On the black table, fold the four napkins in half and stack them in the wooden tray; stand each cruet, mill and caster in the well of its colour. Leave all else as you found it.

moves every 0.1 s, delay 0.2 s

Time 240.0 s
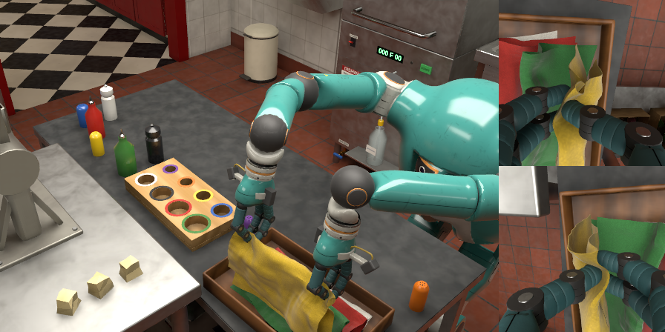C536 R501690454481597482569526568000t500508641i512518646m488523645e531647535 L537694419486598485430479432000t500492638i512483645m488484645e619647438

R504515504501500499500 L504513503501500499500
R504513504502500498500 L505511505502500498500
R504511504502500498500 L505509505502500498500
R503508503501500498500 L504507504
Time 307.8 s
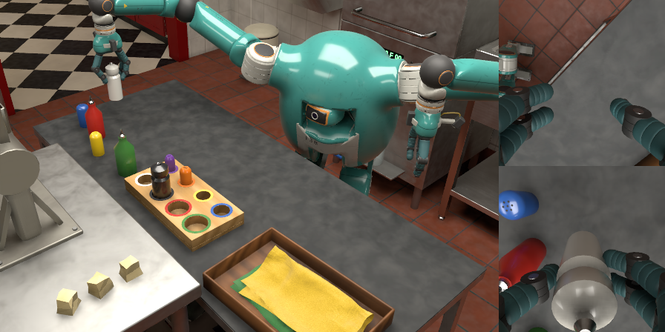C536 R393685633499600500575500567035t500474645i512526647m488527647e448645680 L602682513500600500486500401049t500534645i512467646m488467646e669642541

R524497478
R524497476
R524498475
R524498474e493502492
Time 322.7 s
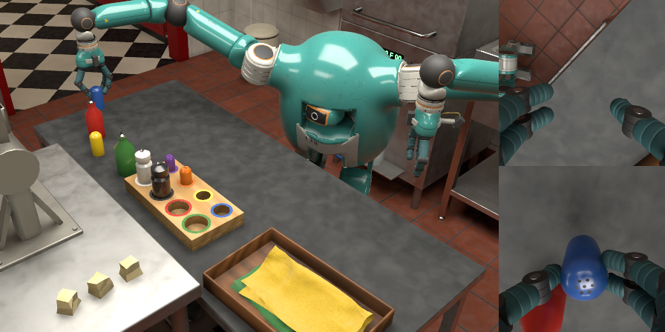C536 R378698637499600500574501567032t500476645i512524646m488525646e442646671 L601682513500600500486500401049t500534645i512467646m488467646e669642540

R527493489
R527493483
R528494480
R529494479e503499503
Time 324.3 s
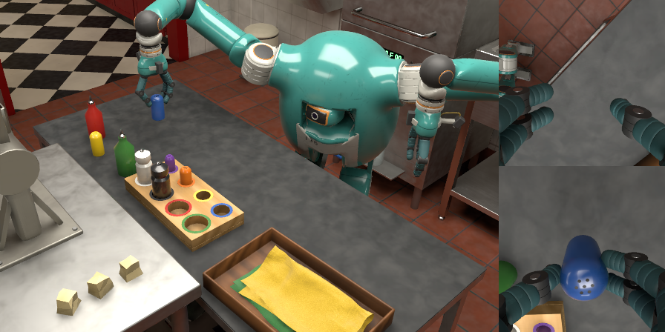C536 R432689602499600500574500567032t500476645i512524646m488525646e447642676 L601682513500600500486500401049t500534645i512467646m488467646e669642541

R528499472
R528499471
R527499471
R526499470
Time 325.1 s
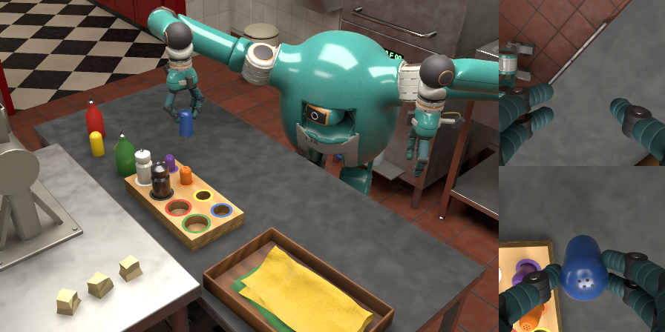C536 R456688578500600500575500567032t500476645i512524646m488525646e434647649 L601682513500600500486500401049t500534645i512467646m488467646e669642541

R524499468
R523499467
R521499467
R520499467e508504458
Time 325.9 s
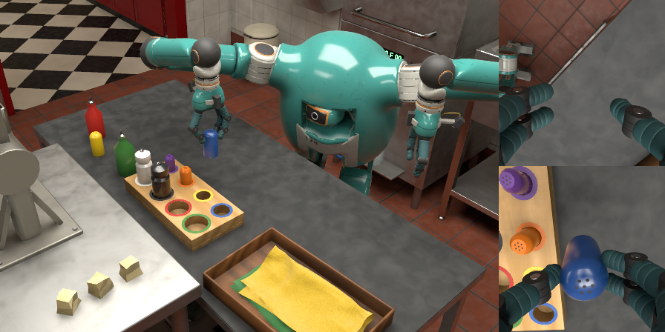C536 R476688549500600500575500567032t500476645i512524646m488525646e434654609 L601682513500600500486500401049t500534645i512467646m488467646e669642541

R513501465e516492472
R511502461e518496470
R509504459e520500468
R507506458
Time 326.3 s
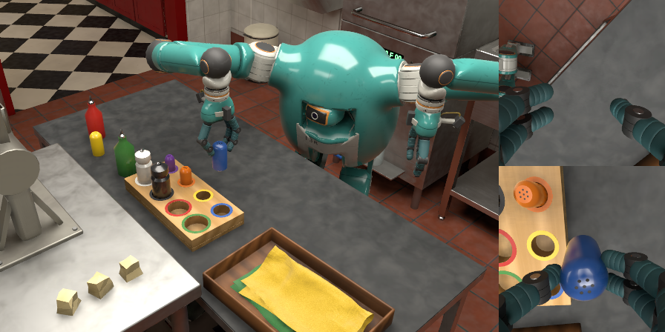C536 R483688535500600501575500567032t500476645i512524646m488525646e441651595 L601682513500600500486500401049t500534645i512467646m488467646e669642541

R504507460
R500511465
R498513473
R498510485
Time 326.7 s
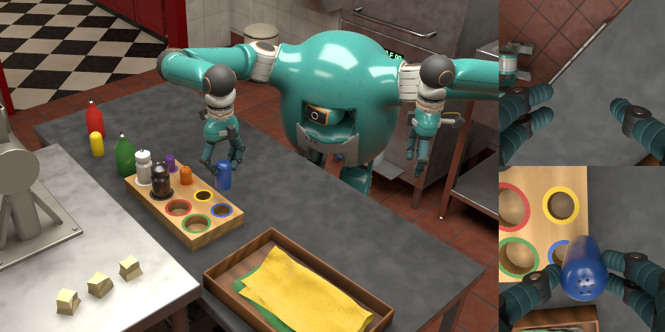C536 R485691517500600501575499567032t500476645i512524646m488525646e450652582 L602682513500600500486500401049t500534645i512467646m488467646e669642541

hold
hold
R500499500
R500499500499500500500
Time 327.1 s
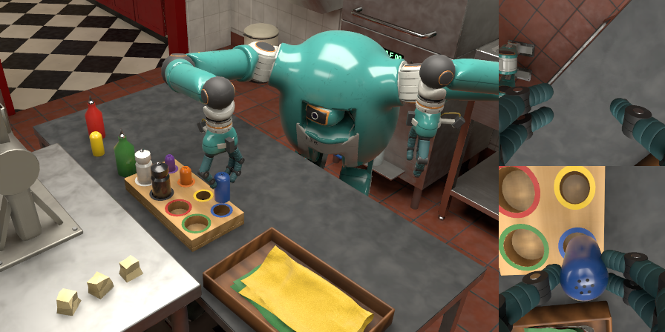C536 R485694512500600501575499567032t500476645i512524646m488525646e454654577 L601682513500600500486500401049t500534645i512467646m488467646e669642541

hold
hold
R499508496
R498515493
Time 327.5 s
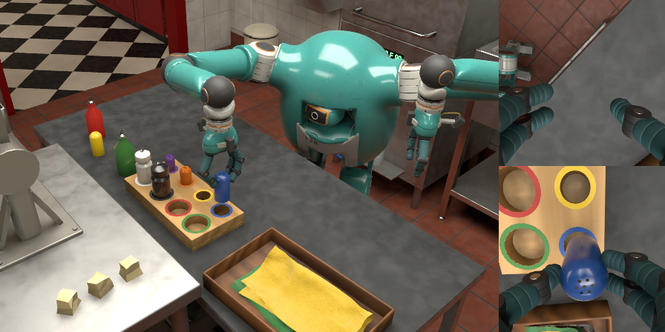C536 R485694512500600500575500567032t500476645i512524646m488525646e454654578 L602682513500600500486500401049t500534645i512467646m488467646e669642541

R498513495
hold
hold
hold
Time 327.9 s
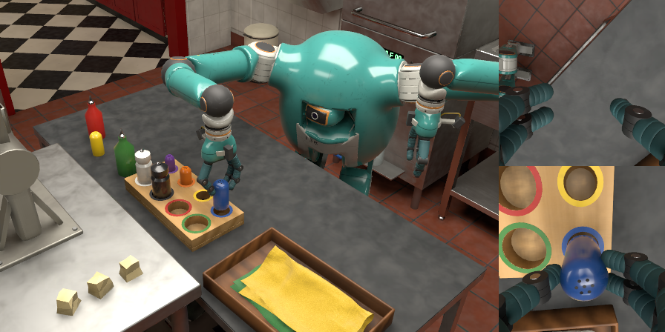C536 R484699510500600500575500567032t500476645i512524646m488525646e454656577 L601682513500600500486500401049t500534645i512467646m488467646e669642541

hold
R501500499
R501501499
R500503500
R500504500
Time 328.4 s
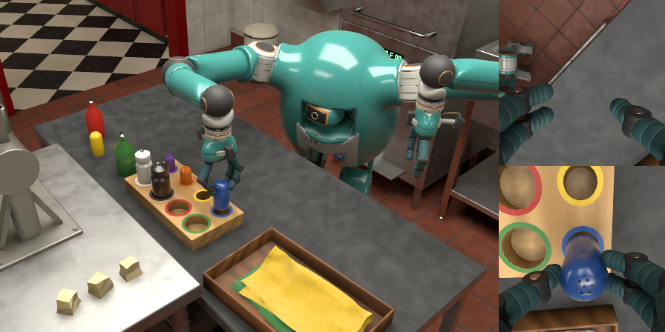C536 R484699510500600500575500567032t500476645i512524646m488525646e454656577 L602682513500600500486500401049t500534645i512467646m488467646e669642541

R500504500
R500504500
R500505500
R500504500
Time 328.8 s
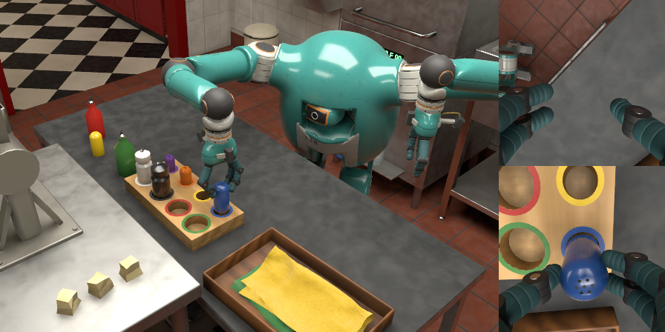C536 R484701510500600500575500567032t500476645i512524646m488525646e454657577 L602682513500600500486500401049t500534645i512467646m488467646e669642541

R500504500
R500504500
hold
hold
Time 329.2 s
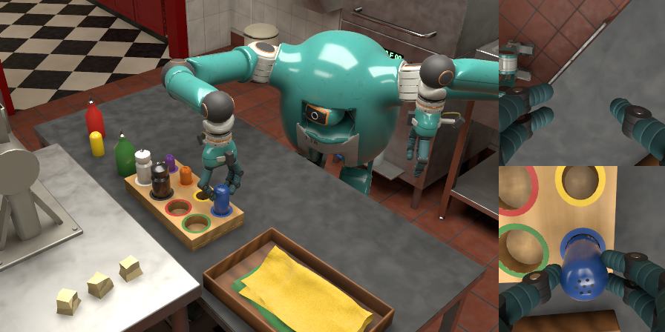C536 R484703510500600500575500567032t500476645i512524646m488525646e454658577 L602682513500600500486500401049t500534645i512467646m488467646e669642541

hold
R500502500
R500505500
R500506501
R500506501
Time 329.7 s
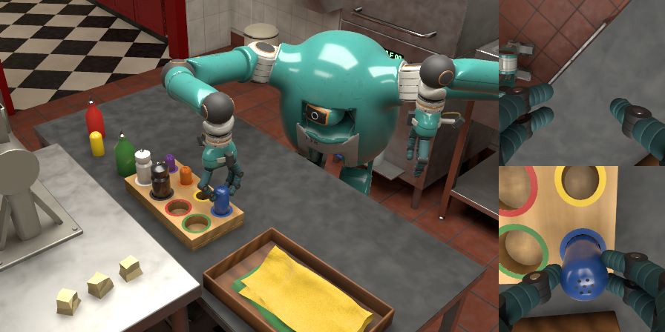C536 R484703510500600500575500567032t500476645i512524646m488525646e453658577 L602682513500600500486500401049t500534645i512467646m488467646e669642541

R500506500
R500506500
R500505500
R500504500t500509498i500493498m500491498
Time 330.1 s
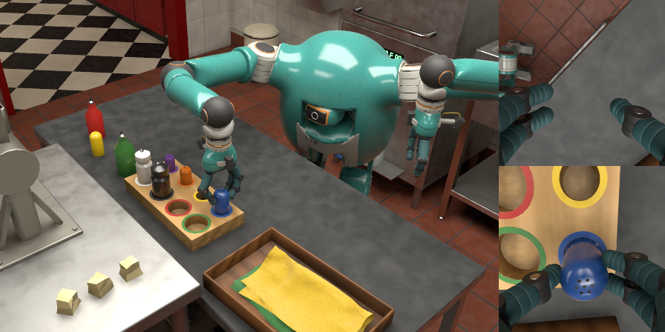C536 R484706510500600500575500567032t500476645i512524646m488525646e453659577 L602682513500600500486500401049t500534645i512467646m488467646e669642541

Rt500503499i500497499m500497499
Rt500499500i500501500m500501500
Rt500498500i500502500m500502500
R500500500t500497500i500504500m500504500
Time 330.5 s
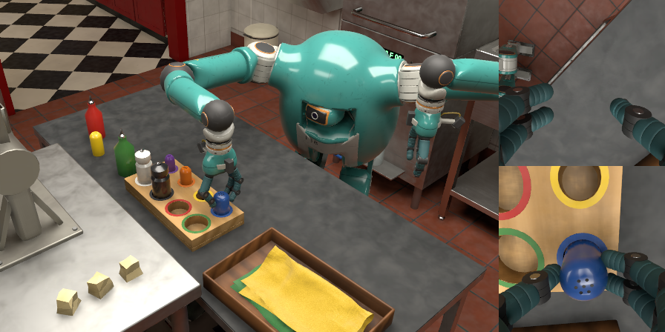C536 R484708510500600500575500567032t500475645i512524646m488525646e453660577 L602682513500600500486500401049t500534645i512467646m488467646e669642541

Rt500496500i500504500m500504500
Rt500491500i500509500m500508500
Ri500507500
hold
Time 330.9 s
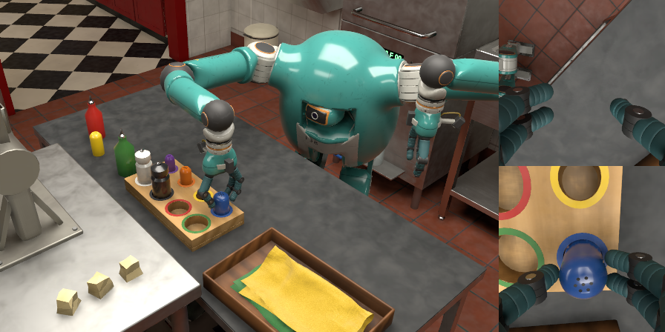C536 R484708510500600500575500567041t500471645i512528646m488529647e453660577 L602682513500600500486500401049t500534645i512467646m488467646e669642541

hold
hold
hold
R500491500
R500481500t500499500i500502500m500501500
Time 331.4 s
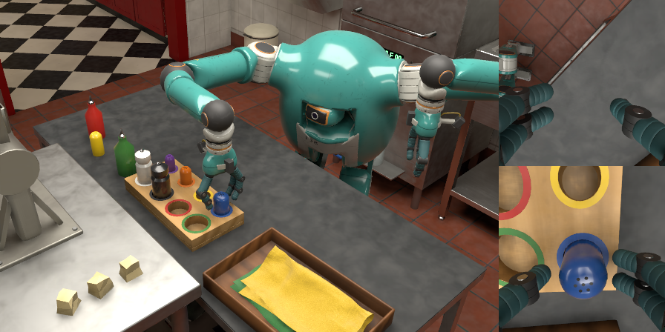C536 R484708510500600500575500567053t500464645i512534646m488535646e453660577 L602682513500600500486500401049t500534645i512467646m488467646e669642541

R501473501
R501470504
R502471515m500501500
R502474527
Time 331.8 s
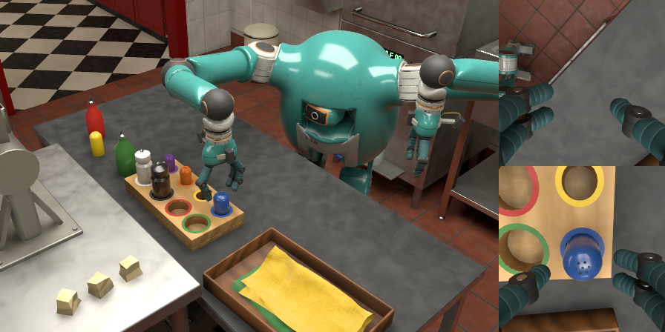C536 R485699510500600500575500567055t500463645i512535646m488535646e454657577 L602682513500600500486500401049t500534645i512467646m488467646e669642541

R501481534
R499489534t500499500m500501500
R495495534501500500500
R492497533
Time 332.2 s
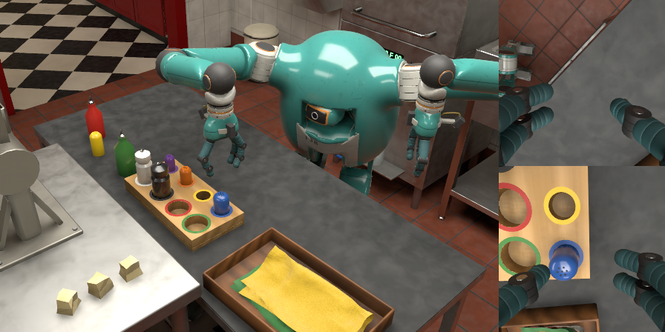C536 R485689521500600499575501567055t500463645i512536646m488536646e449652583 L602682513500600500486500401049t500534645i512467646m488467646e669642541

R489498534e483495530
R488498535
R486498537
R483498537
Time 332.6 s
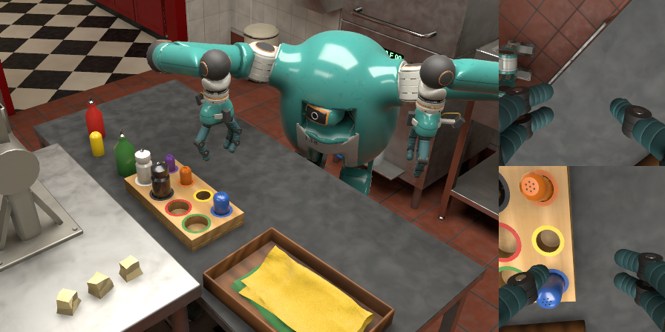C536 R481688536500600499575501567056t500463645i512536646m488536646e442651594 L602682513500600500486500401049t500534645i512467646m488467646e669642541

R481499536
R480499536
R478499535
R476499534
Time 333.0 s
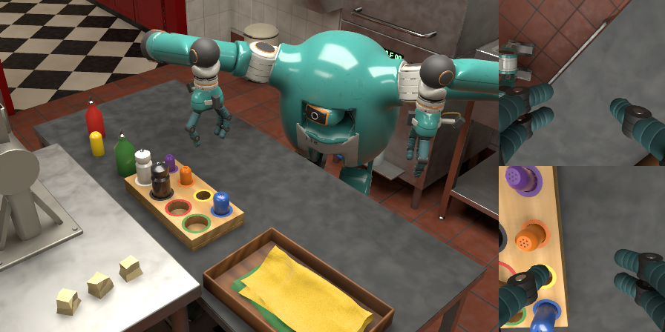C536 R473687552500600499575501567056t500463645i512536646m488536646e435650610 L602682513500600500486500401049t500534645i512467646m488467646e669642541

R475499531
R474500529
R472500526
R471500523
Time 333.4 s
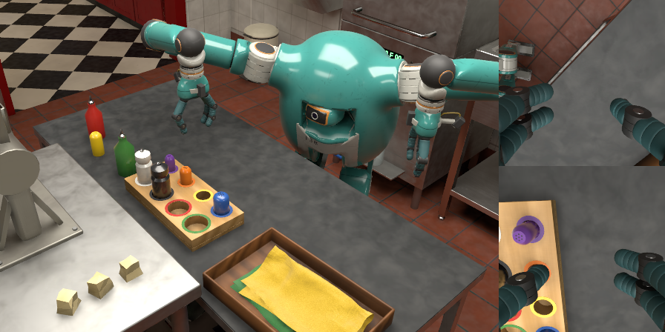C536 R463687566500600499574501567056t500463645i512536646m488536646e431649629 L602682513500600500486500401049t500534645i512467646m488467646e669642541

R470500520
R469500519501499500500
R467501520501498500500
R466501520500498500500
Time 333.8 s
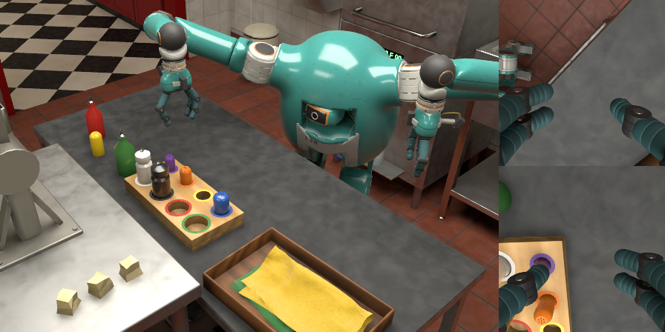C536 R450687575500600499574500567056t500463645i512536646m488536646e432648645 L602682513500600500486500401049t500534645i512467646m488467646e669642541

R466501520500498500500
R466502520500498500500e506501520
R465502519500498501500
R465502519500498501500
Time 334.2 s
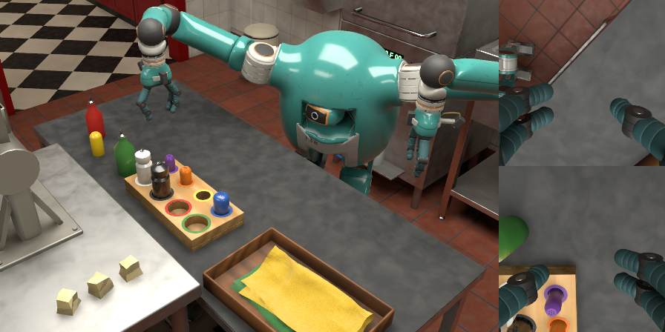C536 R435687584501600500572499569056t500463645i512536646m488536646e435647656 L602682513500600500486500401049t500534645i512467646m488467646e669642541

R466503519500498500500
R468503517500498500500
R470503516500498501500
R471503514
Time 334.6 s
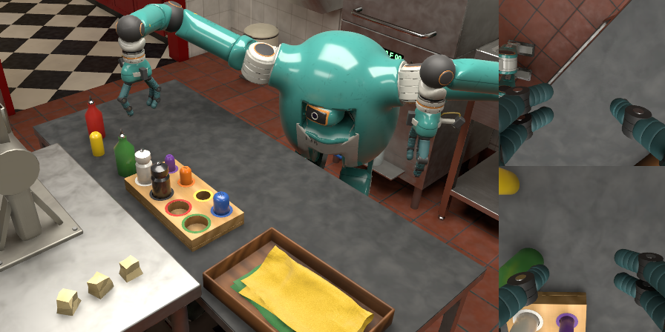C536 R420688592501600500570500571056t500463645i512536646m488536646e437647663 L602682513500600500486500401049t500534645i512467646m488467646e669642541

R470503510500499501500
R468504503
R466506494
R463508487
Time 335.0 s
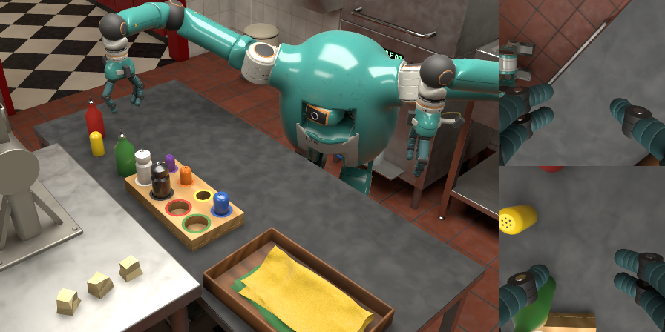C536 R407690597500600500568500573056t500463645i512536646m488536646e438646664 L602682513500600500486500401049t500534645i512467646m488467646e669642541

R464510482
R468510480
R476509483
R485508487
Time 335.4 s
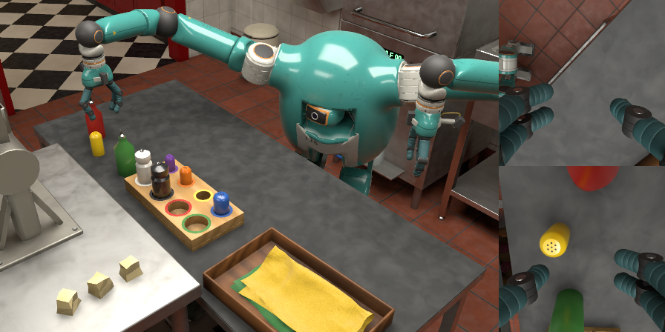C536 R392694591501600500568500573056t500463645i512536646m488536646e434648654 L602682513500600500486500401049t500534645i512467646m488467646e669642541

R493505493
R498502498
hold
hold
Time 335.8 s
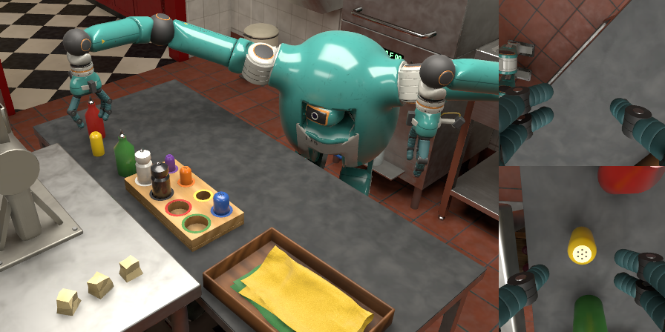C536 R386697587500600500568500573056t500463645i512536646m488536646e432651645 L602682513500600500486500401049t500534645i512467646m488467646e669642541

R500503500
R499508499t500501500i500500501m500499500
R499513499
R500516499t500500501m500500501
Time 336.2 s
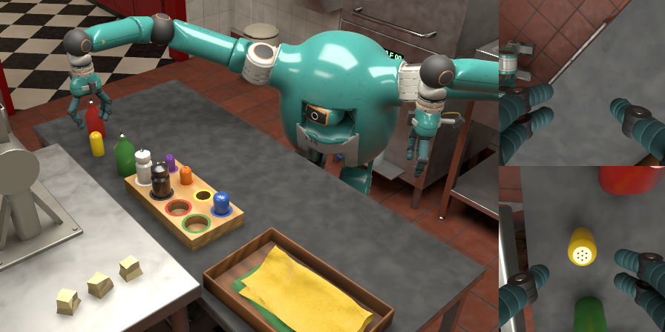C536 R386697587500600500568500573056t500463645i512536646m488536646e432651645 L602682513500600500486500401049t500534645i512467646m488467646e669642541

R500517500t500504500i500497500m500497500
R500518500t500503500i500496500
R501518500t500504499i500496499m500497499
R501518500t500502500i500497500m500498500
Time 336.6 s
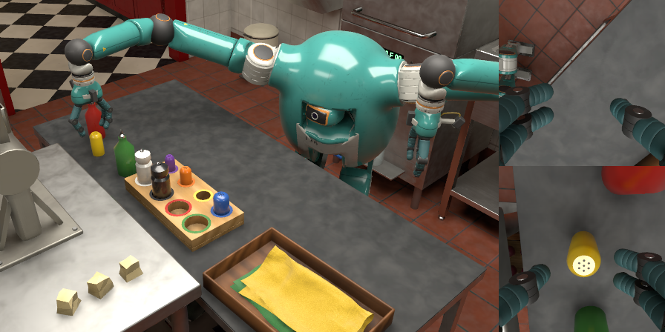C536 R386704586500600500568500573053t500464646i512535647m488535647e432651645 L602682513500600500486500401049t500534645i512467646m488467646e669642541

R500514500t500504500i500497500m500497500
R500510500t500500501i500500501m500500501
R500505500i500501500m500499500
Rt500499500i500501500
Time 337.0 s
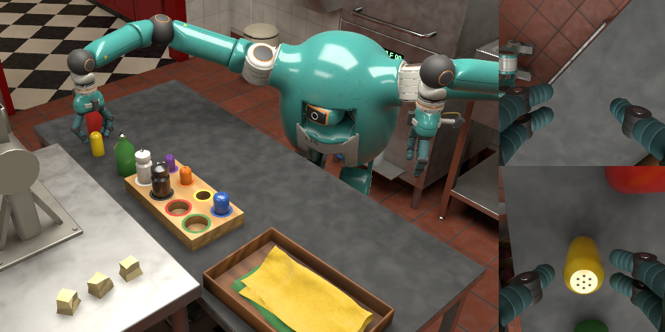C536 R386711586500600500568500573046t500468645i512531647m488532646e432652646 L602682513500600500486500401049t500534645i512467646m488467646e669642541

R500500500
hold
Rt500501500i500499500
Rt500505499i500496499m500497499
R500500499t500503500i500496500m500497500
Rt500505500i500495500m500496500
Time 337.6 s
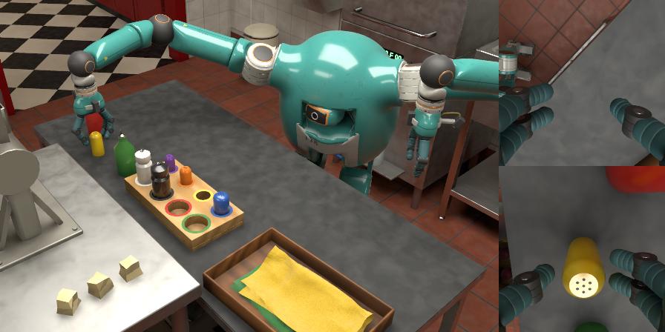C536 R386712586500600500568500573047t500468646i512532647m488531646e432652646 L602682513500600500486500401049t500534645i512467646m488467646e669642541

Rt500504500i500495500m500496500
Rt500505500i500495500m500496500
Rt500505500i500495500m500496500
Rt500504500i500495500m500496500
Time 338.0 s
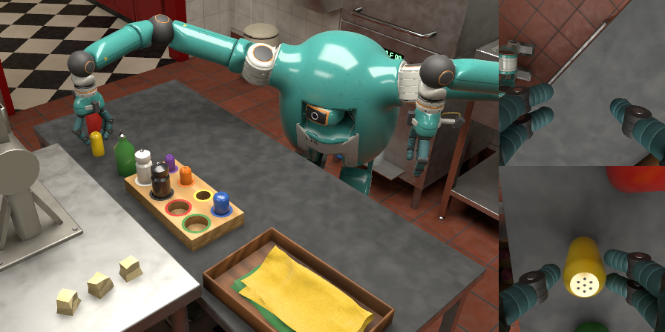C536 R386712586500600500568500573036t500473645i512526647m488527646e431652646 L602682513500600500486500401049t500534645i512467646m488467646e669642541

Rt500504500i500495500m500496500
Rt500499500i500500499m500496500
Rt500503499i500498499m500499500
Rt500508497i500494498m500496499
Rt500513496i500491498m500494498
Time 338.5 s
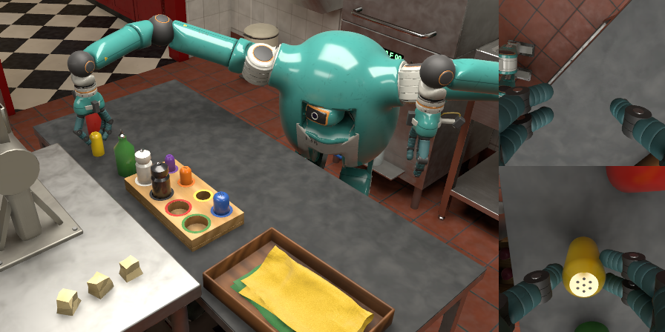C536 R386712586500600500568500573030t500476646i512523647m488524646e431652646 L602682513500600500486500401049t500534645i512467646m488467646e669642541

Rt500510497i500492498m500495498
Rm500494498
hold
Ri500492498
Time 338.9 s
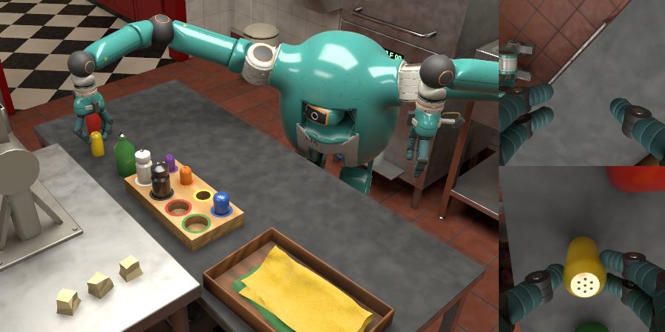C536 R386712586500600500568500573028t500478645i512523646m488523646e431652646 L602682513500600500486500401049t500534645i512467646m488467646e669642541

hold
Rt500509497i500491498m500493498
R500498500t500510497
R500491500
R500482500
R500474500m500492498
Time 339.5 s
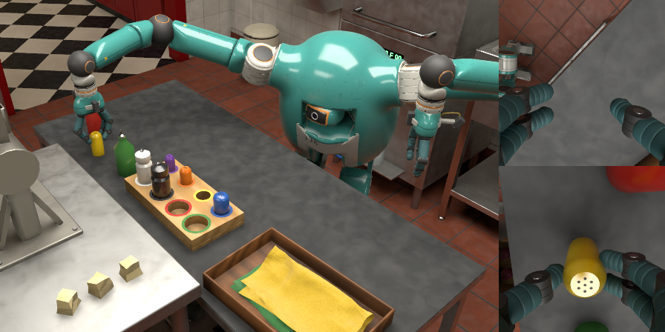C536 R386711586500600500568500573028t500478645i512523647m488523646e431652646 L601682513500600500486500401049t500534645i512467646m488467646e669642541

R501470501t500511496i500490497
R508473505t500512496i500489497m500491498
R516479511
R526484518e508494528
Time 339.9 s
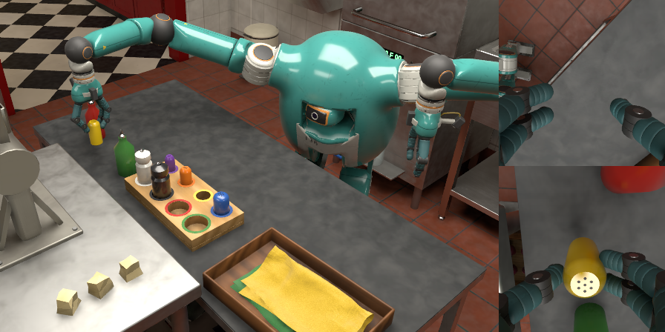C536 R386700586500600500568500573028t500478645i512523647m488523646e432651646 L602682513500600500486500401049t500534645i512467646m488467646e669642541

R534486521
R538489519500500499500
R537492515
R534493507500501499500
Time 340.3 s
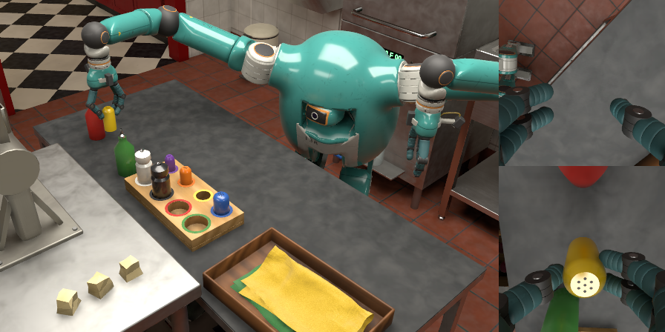C536 R398693594499600500568501573028t500478645i512523647m488523646e435648656 L602682513500600500486500401049t500534645i512467646m488467646e669642541

R532494500500502499500
R532495496
R534496493500502499500
R535496491500503499500e499502499
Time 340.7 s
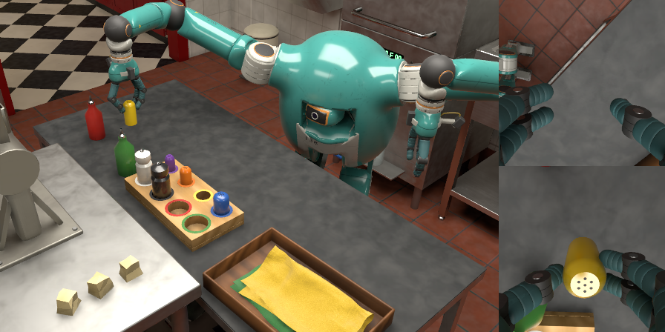C536 R413691597500600500570501572028t500478645i512523647m488523646e439647665 L602682513500600500486500401049t500534645i512467646m488467646e669642541

R537496489e497503496
R537496487500502500500e496502492
R537497485500503500500
R535498484
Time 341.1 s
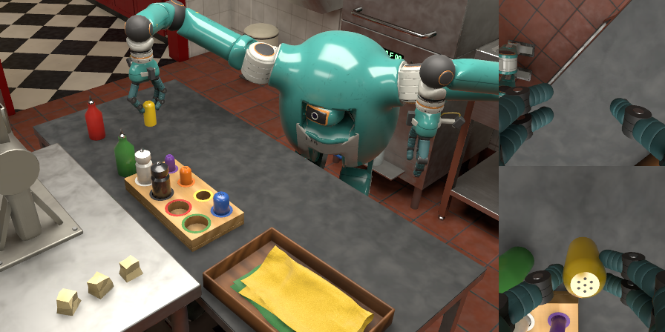C536 R428689593500600500572500570028t500478645i512523647m488523646e439647666 L601682513500600500486500401049t500534645i512467646m488467646e669642541

R533498483500502499500
R532498482
R530498480
R530498477
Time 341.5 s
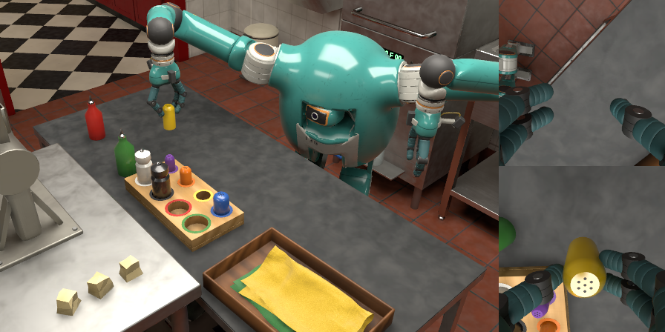C536 R444688586500600500574500567028t500478645i512523647m488523646e436647660 L602682513500600500486500401049t500534645i512467646m488467646e669642540

R530499474500500500500
R529499472
R528499470
R527498469e498501455
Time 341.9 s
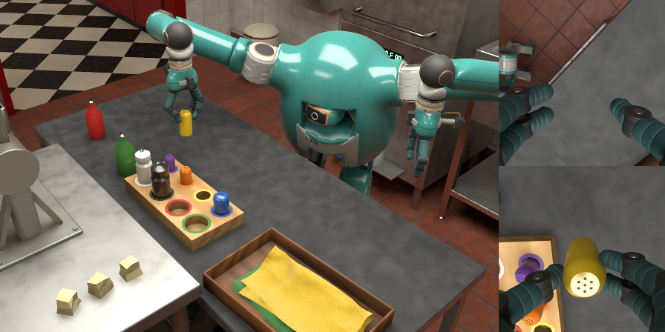C536 R457687576500600500574500567028t500478645i512523647m488523646e433648646 L602682513500600500486500401049t500534645i512467646m488467646e669642540

R525499468
R523498468
R521500468
R517499468
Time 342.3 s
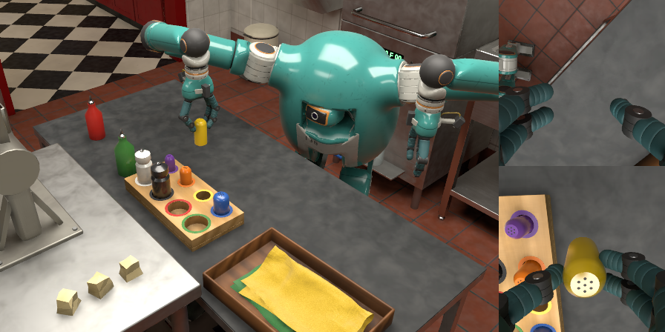C536 R468687562500600500574500567028t500478645i512523647m488523646e432649627 L602682513500600500486500401049t500534645i512467646m488467646e669642541

R514499469
R510499470
R506500471
R499501467
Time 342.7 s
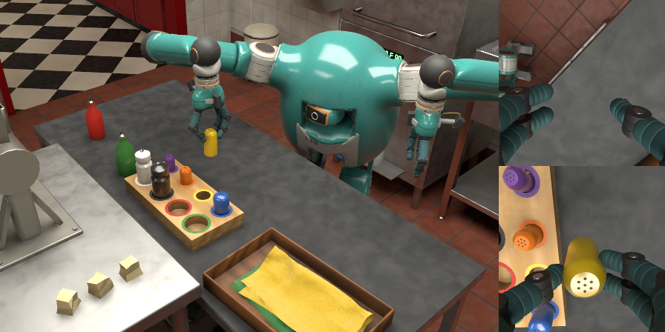C536 R476687549500600500574500567028t500478645i512523647m488523646e435651610 L602682513500600500486500401049t500534645i512467646m488467646e669642541

R494502462
R491503462e512499477
R489506466e512494481
R490513476e507497489
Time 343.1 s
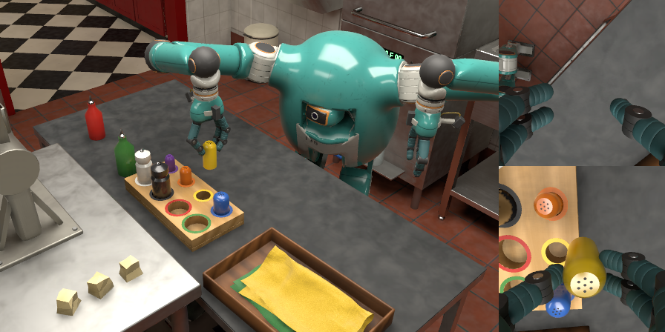C536 R475687534501600501574499567028t500478645i512523647m488523646e440652597 L602682513500600500486500401049t500534645i512467646m488467646e669642541

R493520486e501507495
R496524494e498509499
R498521497e497509501
R499512500e498504501
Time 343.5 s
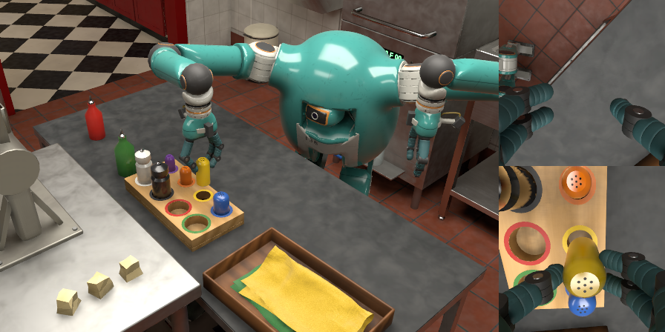C536 R472694525500600500574499567028t500478645i512523647m488523646e443652592 L602682513500600500486500401049t500534645i512467646m488467646e669642541

R500504500e499502501
hold
hold
hold
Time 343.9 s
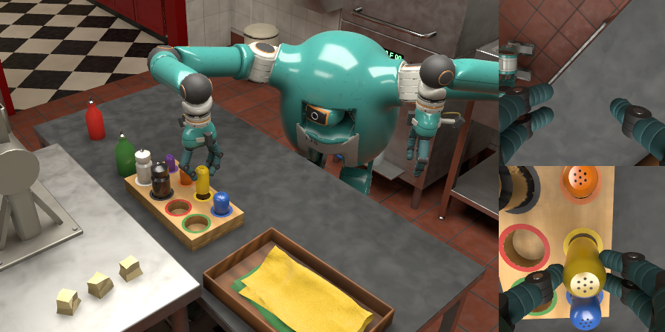C536 R471699524500600500574500567028t500478645i512523647m488523646e442654592 L602682513500600500486500401049t500534645i512467646m488467646e669642541

hold
R501501500
R500502500501500500500
R500504500
R500504500
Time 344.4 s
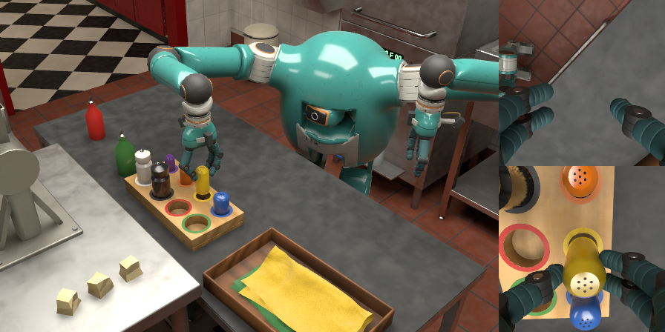C536 R471699524500600500574500567028t500478645i512523647m488523646e442655592 L602682513500600500486500401049t500534645i512467646m488467646e669642540

R500504500
R500504500
R500504500
R500504500
